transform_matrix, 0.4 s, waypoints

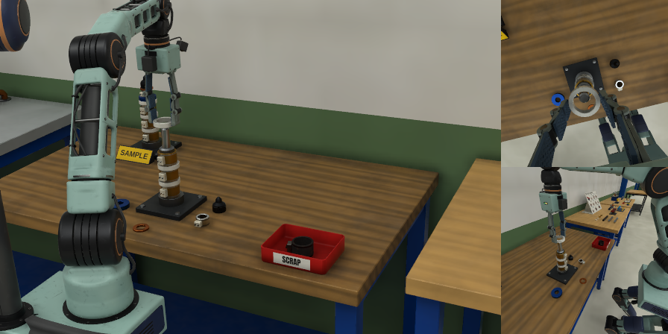R 548 161 259, 0 0 -100, -2 -100 0, 57. Base. Camera -905 -821 818, 82 42 -38, 44 -90 -4
matrix: 1.000 -0.025 -0.003 0.548 -0.025 -1.000 -0.004 0.161 -0.003 0.004 -1.000 0.259; gripper: 0.057
base: 0.000 0.000 0.000

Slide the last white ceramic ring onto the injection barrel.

matrix: 1.000 -0.024 -0.002 0.548 -0.024 -1.000 -0.004 0.161 -0.002 0.004 -1.000 0.222; gripper: 0.051
